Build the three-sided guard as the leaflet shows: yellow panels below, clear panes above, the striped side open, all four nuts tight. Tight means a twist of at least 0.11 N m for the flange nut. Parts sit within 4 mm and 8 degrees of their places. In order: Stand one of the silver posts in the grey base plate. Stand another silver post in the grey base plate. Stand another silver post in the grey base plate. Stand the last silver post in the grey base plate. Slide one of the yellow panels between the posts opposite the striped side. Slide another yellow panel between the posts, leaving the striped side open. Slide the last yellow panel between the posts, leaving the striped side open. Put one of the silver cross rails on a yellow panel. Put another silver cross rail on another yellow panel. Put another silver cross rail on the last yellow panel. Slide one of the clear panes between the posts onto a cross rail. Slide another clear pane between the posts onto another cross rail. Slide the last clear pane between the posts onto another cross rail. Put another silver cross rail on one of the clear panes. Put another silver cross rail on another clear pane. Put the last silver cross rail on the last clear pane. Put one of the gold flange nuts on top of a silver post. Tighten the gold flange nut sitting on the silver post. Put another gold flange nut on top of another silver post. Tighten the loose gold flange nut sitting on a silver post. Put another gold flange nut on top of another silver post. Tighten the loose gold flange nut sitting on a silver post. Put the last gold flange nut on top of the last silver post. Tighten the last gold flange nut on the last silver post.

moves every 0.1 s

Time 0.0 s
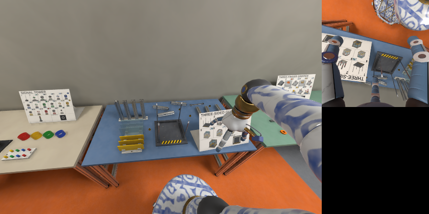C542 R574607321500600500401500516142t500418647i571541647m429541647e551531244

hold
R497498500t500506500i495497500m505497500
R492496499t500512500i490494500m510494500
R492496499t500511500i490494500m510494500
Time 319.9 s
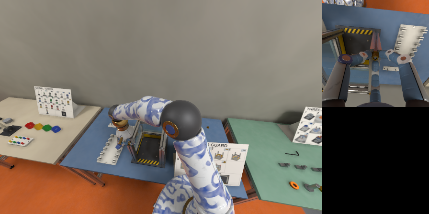C542 R452645336501600500411501546019t500482647i516509646m484509647e511546294

R500499500499443500500
R499500500499443501500
R500500500499443501500
R500500500500443500500
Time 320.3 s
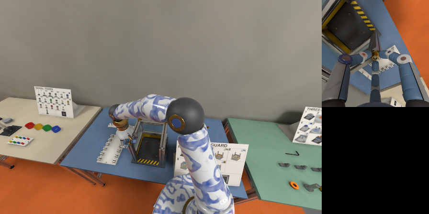C542 R451645336501600499407500464020t500482647i516509646m484509647e514548299

R500499500500443500500
R500500499499443500500
R500500499499443501500
R500500500500443501500
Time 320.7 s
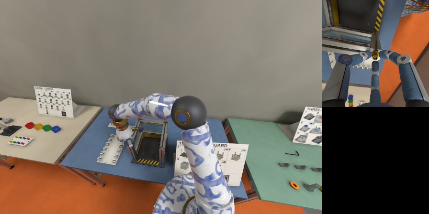C542 R451645336501600499464499407019t500482647i516509646m484509647e518550304

R500500500500443500500
R500500499499443500500
R500500499499445500500t500502500i498499500m502499500
R500501500500464501500t500505500i496498500m505497500
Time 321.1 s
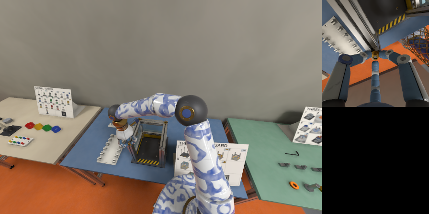C542 R451645336502600499542499409018t500483647i515509646m485509647e521553309

R500502500500486501500
Rt500505500i496498500m505497500
R500500500500503500500t500501500i499500500m502499499
R500500500500521499500t500504498i495497497m505497497
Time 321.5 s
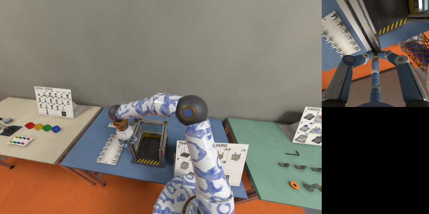C542 R451646336501600499543499410010t500487647i513507647m489506647e522554310

R500500500500542499500t500507496i490494494m509495494
R500500500501553500500t500509495i488493493m512493493
R500499500501556500500t500510495i487493493m512492493
R500499500500556500500t500511494i485492491m513492492
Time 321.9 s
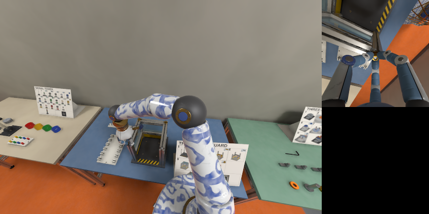C542 R451646336501600499468500405008t500488646i512506646m491506646e519551305

R500499500500556500500m513492491
R501499500501555499500i485493491
R500499500501555499500
R500499500500555500500
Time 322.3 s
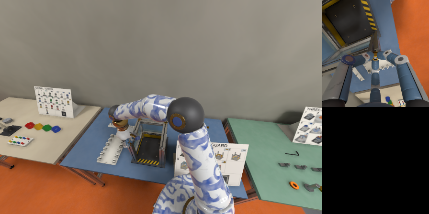C542 R451646336501600500409501459007t500488646i511506646m491505645e515549300

R501499500500555500500
R500499499500555500500
R500499499501555499500
R500499499501555499500
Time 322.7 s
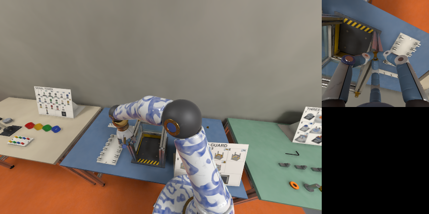C542 R451646336501600500404501528007t500488646i511506645m490505645e512547296

R500499499501556500500
R500499499500556500500
R500499499500555500500
R500499499501556500500
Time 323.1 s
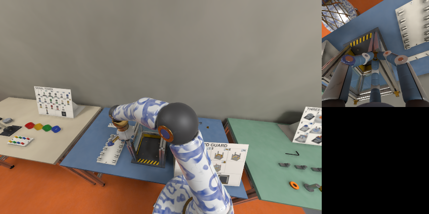C542 R452646336501600500465500594007t500488646i511506645m490505645e508546292

R500499499501555500500
R500499500500555500500
R500499500500555500500
R500499500501556499500
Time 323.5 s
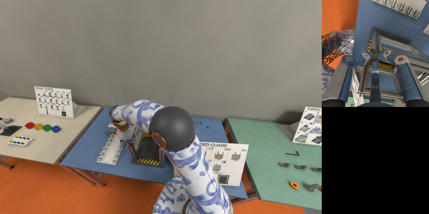C542 R452646336501600500545500590007t500488646i511506645m490505645e505546288

R499499500501556499500
R499499500500555500500
R500499500500555500500t500509496i489493494m511493494
R500499500501555500500t500503499i496497498m504497498
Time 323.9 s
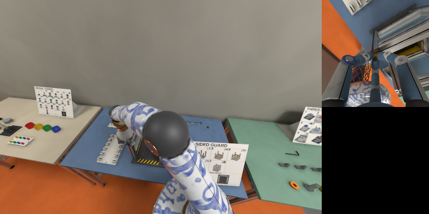C542 R452646336501600499596499529008t500488646i511507646m490506646e502546285

R500499500501553499500t500499500i501500500m499500500
R500499500500535499500t500499500m499500500
R500499500500514500500t500498499i501501499m499501499
Rt500498499i501501499m498501499
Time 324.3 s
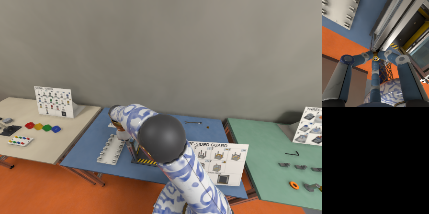C542 R452646336501600500599499487012t500486646i513507646m488507646e500546282

Rt500497500i502502500
R500500500500497500500t500498500
R500500500500479500500i501501500m498501500
R501499500500457500500t500499501i501500501m498501501
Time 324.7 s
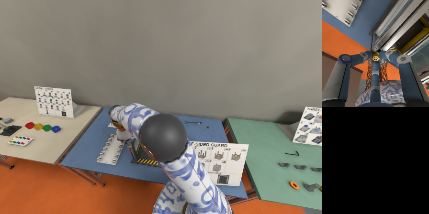C542 R452646336501600500600499508016t500484646i514509646m486508645e500546283

R501498500500446500500t500498501i501500501m498501501
R501499500500443500500
R501500500500443500500i501500500
R501500500500443500500
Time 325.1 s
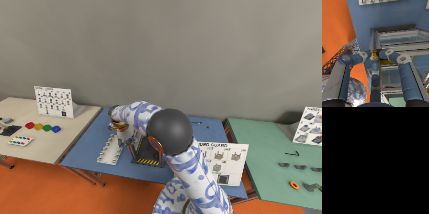C542 R452646336501600501561498579019t500482647i516509646m485509646e504545286

R500499500499443500500
R500499500499444500500
R500500500499444500500
R500500500499444500500
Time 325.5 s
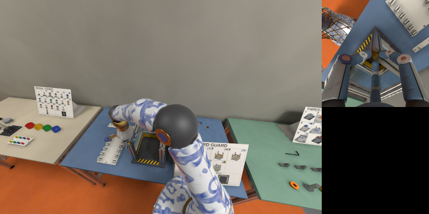C542 R452645336501600500483500599019t500482647i516509646m485509646e507546289

R500500501499443500500
R500500501499443500500
R500500500500443500500
R500499500500444501500
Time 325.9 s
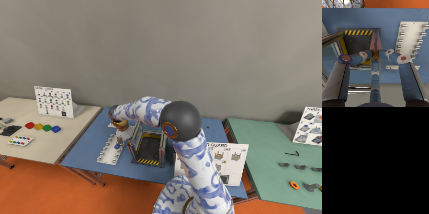C542 R452646336501600501415500553019t500482647i516509646m485509646e510546294

R500499500499444500500
R500500500499444500500
R499500500499443500500
R500500499499444500500
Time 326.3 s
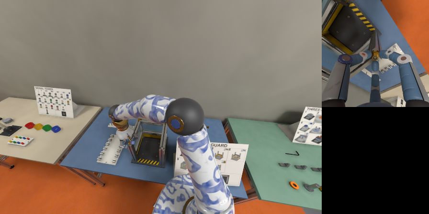C542 R451645336501600500404501473019t500482647i516509646m485509646e514548298

R500500500500444500500
R500500500500443500500
R500500500499444500500
R500500500499444500500
